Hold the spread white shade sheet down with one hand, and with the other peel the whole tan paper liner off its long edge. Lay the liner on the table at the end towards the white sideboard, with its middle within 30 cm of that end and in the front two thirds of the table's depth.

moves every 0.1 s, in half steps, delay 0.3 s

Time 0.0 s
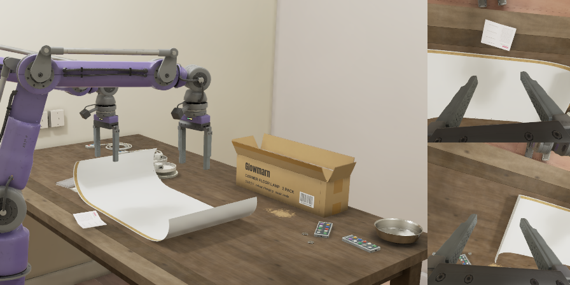C514 R486623674500600500423500564080e390555636 L411642753500600500423500564080e325557698

hold
R497502500501500498500 L505500497
R494508501504500495493 L512502492498502499495
R486516501506502489500 L524504481497502500500
R477524502510502485493 L540506468494504501495
R471532504513502482500 L551508457493506499500
R465538505515504476492 L558508452491506498496
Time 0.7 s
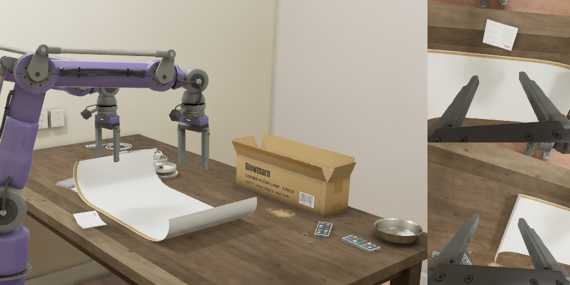C514 R485625674504600502424502565073e386554634 L414642751500600499424501565075e327558699

R461542504517504473500 L565508450491506498500
R458542504517504473492 L567510447491506498495
R459542505517504473500 L569510445491506498500
R462542505517504473492 L567510447490506500495
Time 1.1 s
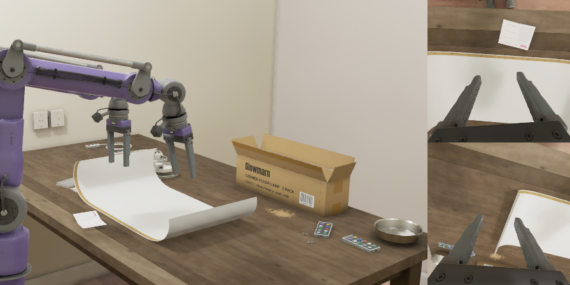C514 R477633675522597513426508567058e370551628 L426644741500600493427505568066e334561700

R461542504519504474500 L565510447490506500500
R458542504520504473493 L565510447491506498495
R458542504519504471500 L566508448491508498500
R461542504517504473496 L566510448491508498495
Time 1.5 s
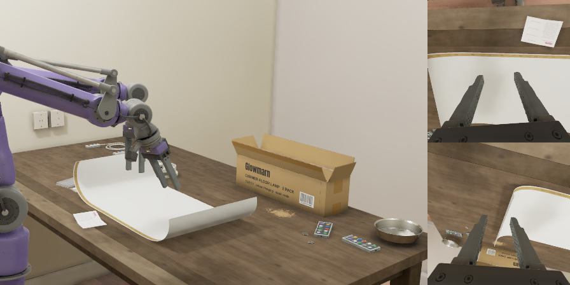C514 R468643676542588524431514571042e355551620 L441646728500599486430510571056e345567701

R471544507516502474500 L567510447491506498500
R482548509516502474500 L569510445491506498496
R495548509514500477500 L567512447491506498500
R504546511511498481500 L565516447493506499500
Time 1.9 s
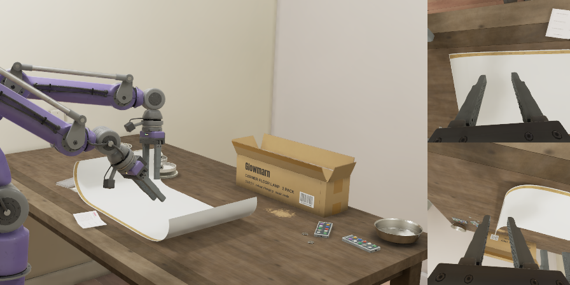C514 R460652677560573534436519575031e348553614 L455648716500598480434515574046e356575700

R508536509507496485500 L561522449493504499500
R508524506505498491500 L555532449
R504514501 L544536453497502497500
R500506500 L533534460498502499497
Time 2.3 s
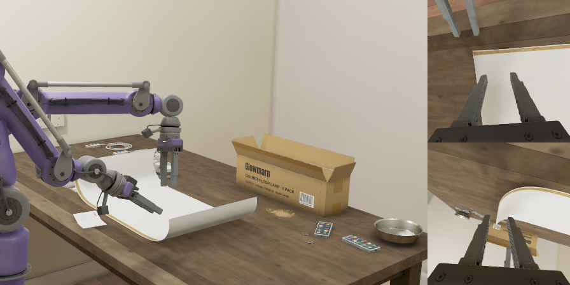C514 R460661679570559540438522576031e364551623 L469652704499597474437520575042e368589698

L524528471
L517520483500500500497
L509510492
L504504495
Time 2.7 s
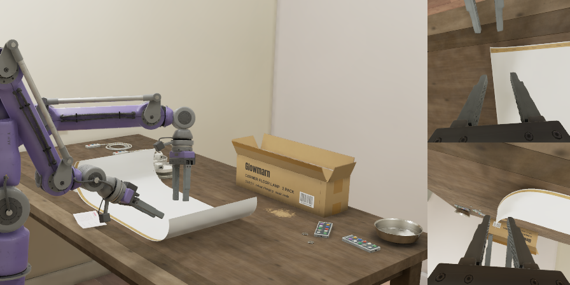C514 R461663680571557541439522576031e369551626 L477659695499596473438521576040e375599694

hold
hold
hold
hold
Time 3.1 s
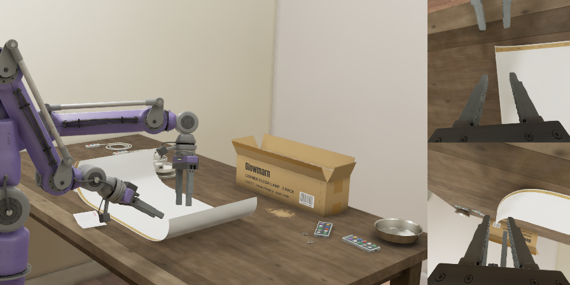C514 R461663680571558541439522576031e369551626 L478660694500596473438521576039e376601694

R502500501 L500502500
R504502501 L500508497
R507506504 L501516496
R511508506 L501522493
R516508508 L502526491
R518510510 L502530491
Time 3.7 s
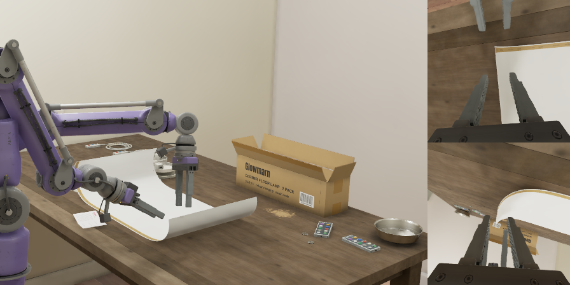C514 R462664680571558541439522576031e371551627 L478662694500596473438521576039e376601694

R518512510 L502530491
R516510508 L502524491
R515508507 L501516493
R512508505 L500510497500500500461
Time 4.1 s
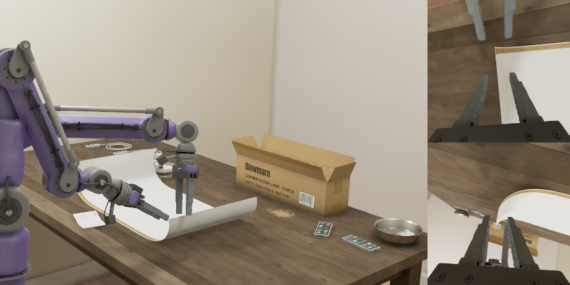C514 R465666682571558541439522576031e377552632 L479668692500596473438521576039e376601693

R509506505
hold
R502500501 L500500500
hold
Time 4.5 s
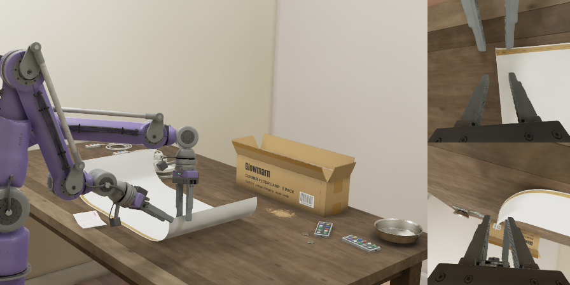C514 R468668683571558541439522576031e381553634 L479671691500596473438521576022e376601693

hold
hold
hold
hold
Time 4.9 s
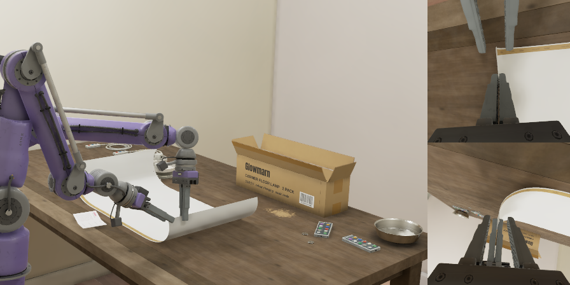C514 R468668683571558541439522576031e381553634 L479671691500596473438521576002e376601693

hold
hold
R502502501
R503504503
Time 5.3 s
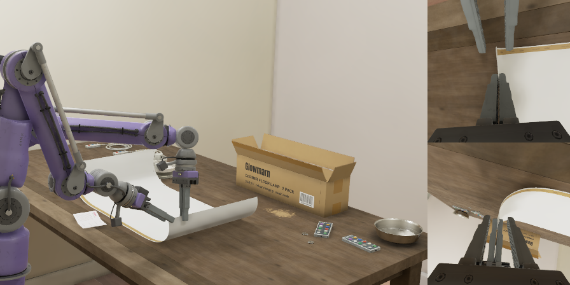C514 R468668683571558541439522576031e381553634 L479671691500596473438521576002e376601693

R506506505
R509508508
R512508507
R511508506
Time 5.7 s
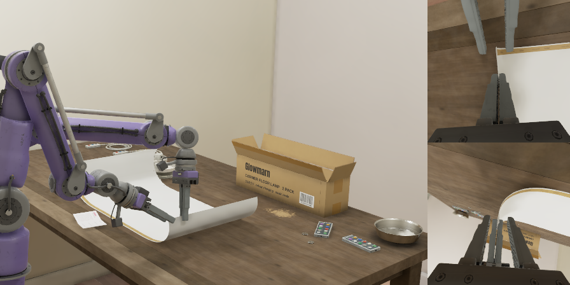C514 R469668684571558541439522576031e383553635 L479671691500596473438521576002e376601693

R508506506
R505504504
R502502501
hold
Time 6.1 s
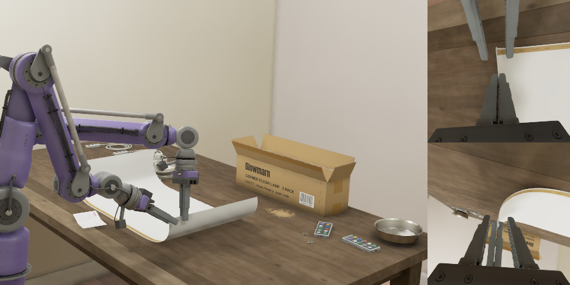C514 R471670686571558541439522576031e387554638 L479671691500596473438521576002e376601693

R500500500500500500497
hold
hold
R500500500500500500497
hold
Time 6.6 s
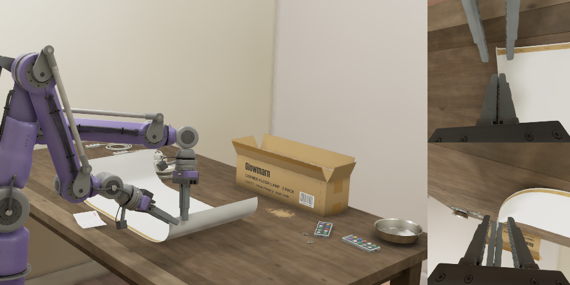C514 R472670686571558541439522576030e387555638 L479671691500596473438521576002e376601693

R500500500500500500497
hold
R500500500500500500497
hold
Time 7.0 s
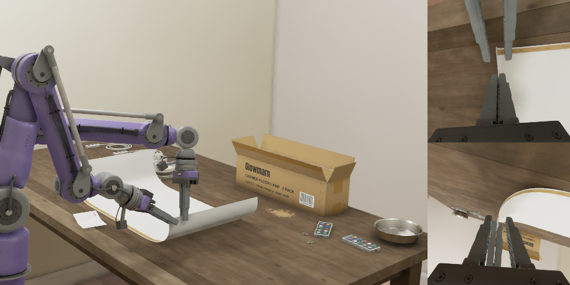C514 R472670686571558541439522576022e387555638 L479671691500596473438521576002e376601693

R500500500500500500497
hold
R500500500500500500497
hold
